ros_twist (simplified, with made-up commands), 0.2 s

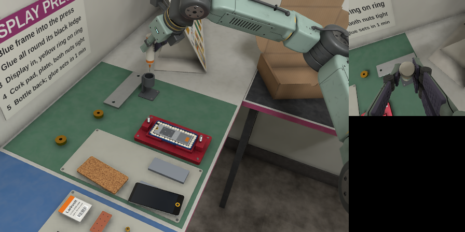R 878 -48 185, 63 -5 -78, -8 -100 0, 23. Base. Camera 323 516 661, 45 -57 -69, -75 -66 6

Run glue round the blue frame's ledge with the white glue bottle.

twist: {linear: {x: 0.021, y: -0.014, z: -0.025}, angular: {x: 0.00, y: 0.00, z: 0.00}}
gripper: {position: 0.020}
cmd_vel: {linear: {x: 0.000, y: 0.000}, angular: {z: 0.00}}
